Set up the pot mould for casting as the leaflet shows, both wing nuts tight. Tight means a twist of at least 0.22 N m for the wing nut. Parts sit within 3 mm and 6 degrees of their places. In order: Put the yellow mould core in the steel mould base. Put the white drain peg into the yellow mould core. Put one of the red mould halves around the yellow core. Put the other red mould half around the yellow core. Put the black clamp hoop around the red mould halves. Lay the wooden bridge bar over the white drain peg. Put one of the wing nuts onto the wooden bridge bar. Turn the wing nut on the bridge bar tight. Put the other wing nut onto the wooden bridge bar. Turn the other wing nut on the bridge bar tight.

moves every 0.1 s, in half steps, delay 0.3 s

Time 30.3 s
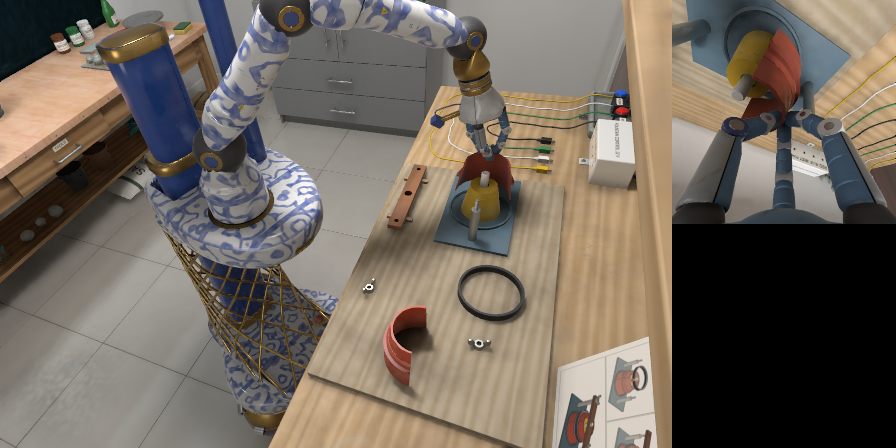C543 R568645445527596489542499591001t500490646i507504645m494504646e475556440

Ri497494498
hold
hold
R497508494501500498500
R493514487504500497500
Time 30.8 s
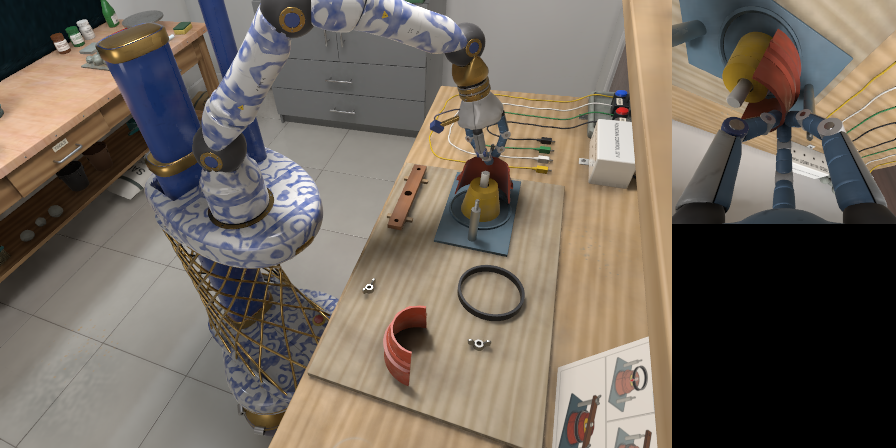C543 R568646445528595489542498591001t500490646i507504645m494504646e475556440

R494518485
R496516491503500499500e500502500
R499518497
R500514500
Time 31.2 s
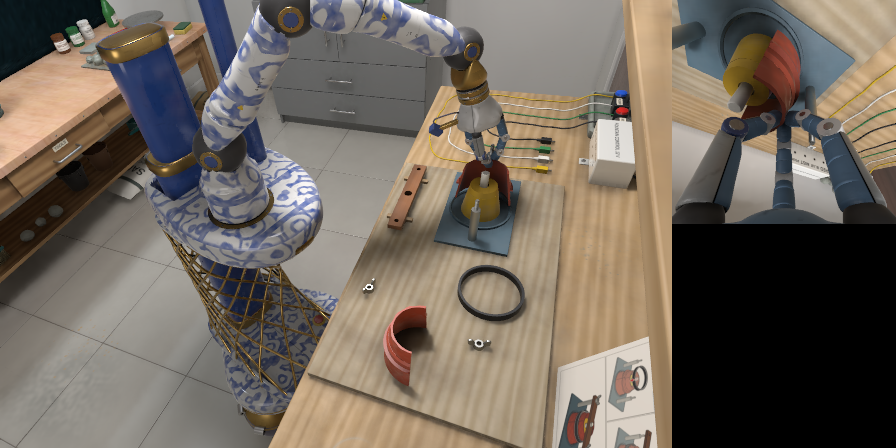C543 R567648444529595490542497591001t500490646i507504646m494504646e475556439

R500508500
hold
hold
hold
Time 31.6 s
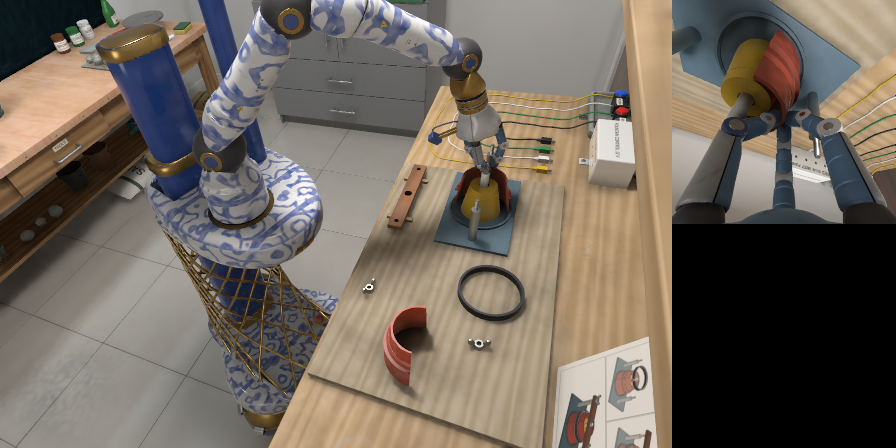C543 R567651443529595491542496591001t500490646i507504646m494504646e475556439

R500502500t500508496i498495498m503495497
Rt500503499i499498499m501498499
Rt500499500i501500500m499500500
Rt500499500i501501500m499500500
Rt500498500i502501500m498501500
Rt500498499i503501500m498501500
Rt500496499i504502500m496502500
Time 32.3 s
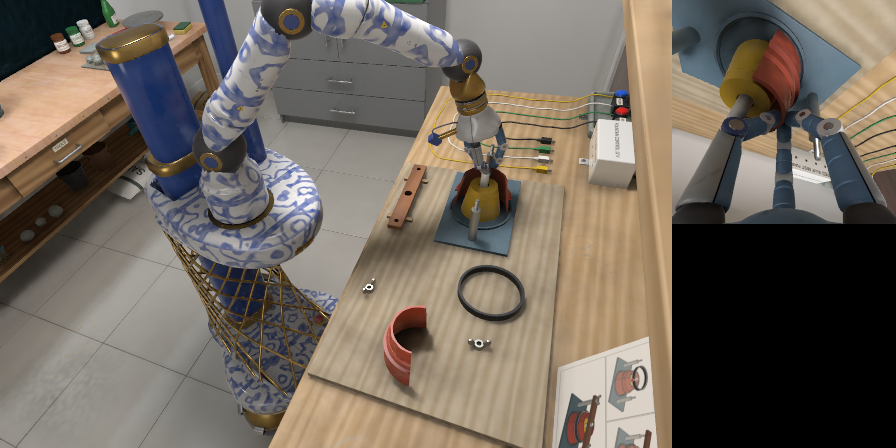C543 R567652443529595491542496591002t500489647i507504646m493504646e475557439

hold
Rt500498500i503502500m496502500
Ri502501501
Rt500499501i503502501m497502501
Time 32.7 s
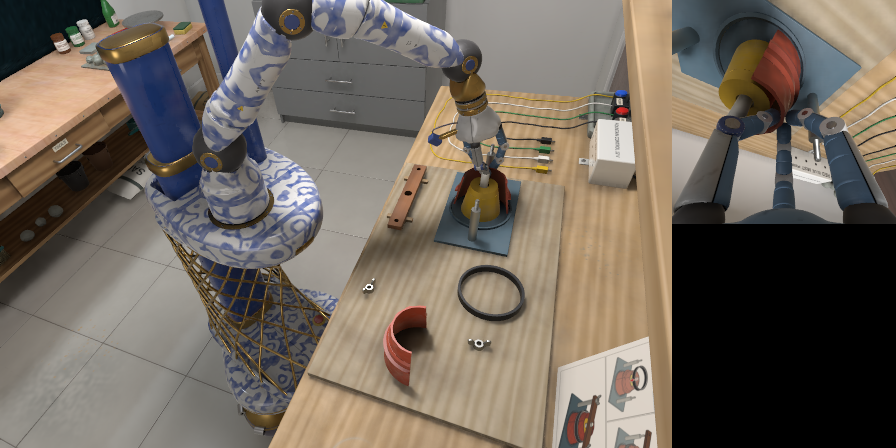C543 R567652443529595491542496591008t500486646i510506646m491505646e475557439

R499484497
R497462494503504499500t500498501m498501501
R487448481507528499500t500494500i505503500m494503500
R477446467514558499500
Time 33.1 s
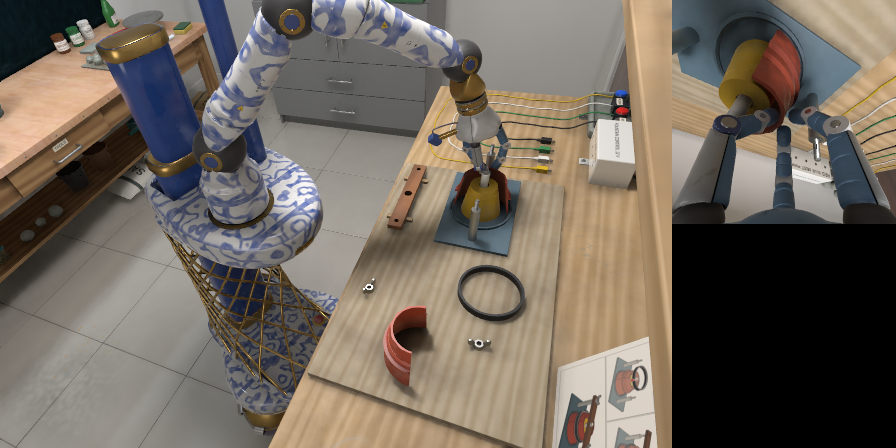C543 R567652443529595491542496591014t500484646i513508646m487507646e475557439

R469456453519578499500
R460474441519588499500i502501500
R456488436519592499500m499501500
R456494436517592498500
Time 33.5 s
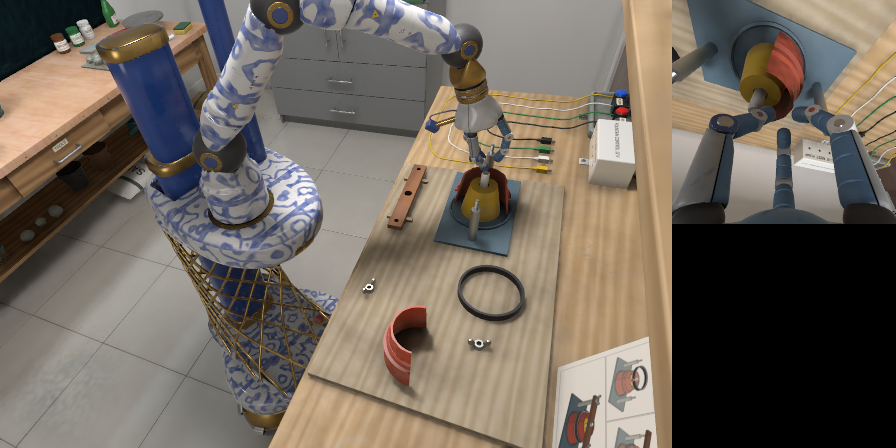C543 R565644440528595491554492584022t500480647i516510646m484509647e471553439

R455498433515594497500
R457498434515594494500
R457500434513594493500
R457500434512594495500
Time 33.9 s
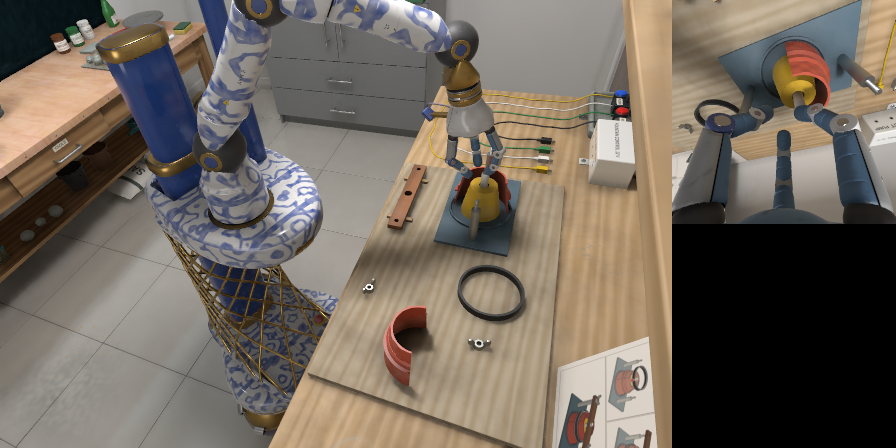C543 R555639426522597488595482524028t500478647i519511646m480511646e465550439

R457500434510594494500
R456502436508594493500
R456502436507592492500
R457502434505594491500
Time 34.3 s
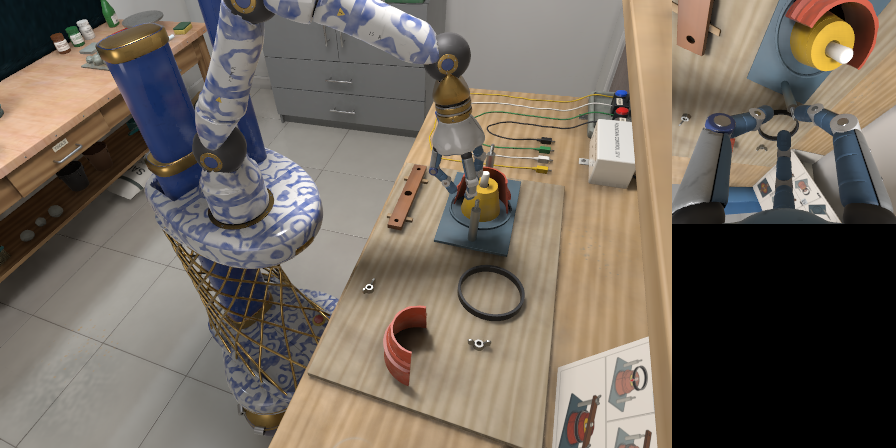C543 R546639411516598485587479455029t500478647i519511646m480511646e462548439

R456502436503594490500
R456504436503594490500
R457504434501594489500
R457504434500594488500
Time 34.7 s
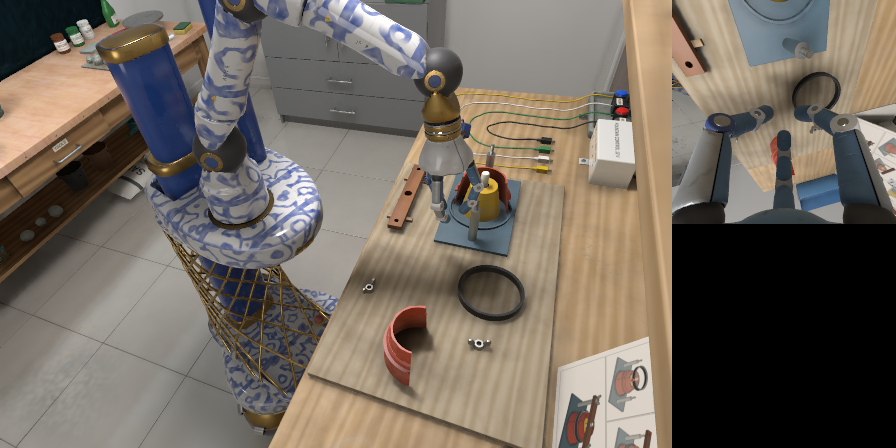C543 R536639397510598482537479409029t500478647i519511646m480511646e460547438

R456504436498594487500
R457504437495592488500
R458506435495592488500
R457506434494594485500
